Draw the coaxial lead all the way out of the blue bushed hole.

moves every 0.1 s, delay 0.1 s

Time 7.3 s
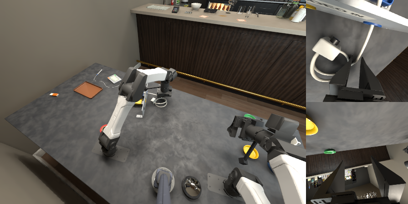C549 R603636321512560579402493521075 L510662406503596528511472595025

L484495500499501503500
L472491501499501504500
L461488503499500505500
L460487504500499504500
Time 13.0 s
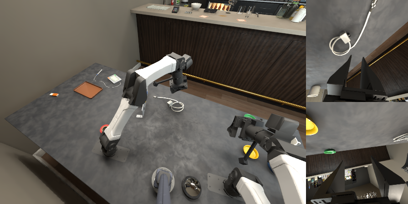C549 R603636321512560579402493521075 L532635393526594523505474597030

hold
hold
hold
hold
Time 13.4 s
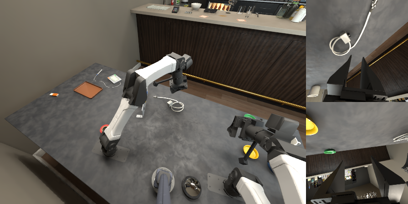C549 R603636321512560579402493521075 L532635392526594523506475597030

hold
hold
hold
hold
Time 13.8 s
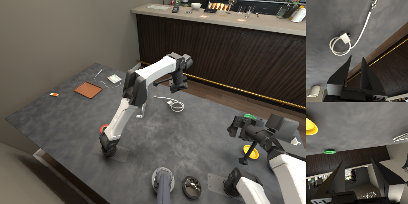C549 R603636321512560579402493521075 L532635392526594523506475597030

hold
hold
hold
hold
hold
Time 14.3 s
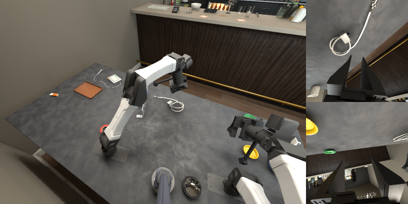C549 R603636321512560579402493521075 L532635392526594523506475597030

hold
hold
hold
hold
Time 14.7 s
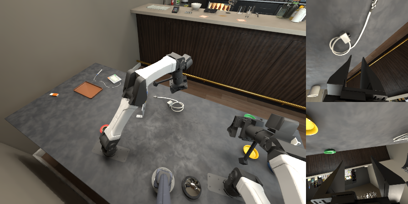C549 R603636321512560579402493521075 L532635392526594523506475597030

hold
hold
hold
hold
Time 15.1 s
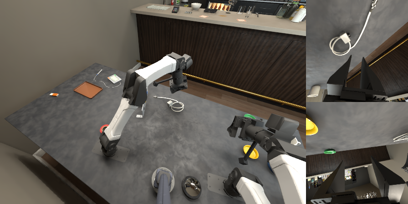C549 R603636321512560579402493521075 L532635392526594523506475597030

done
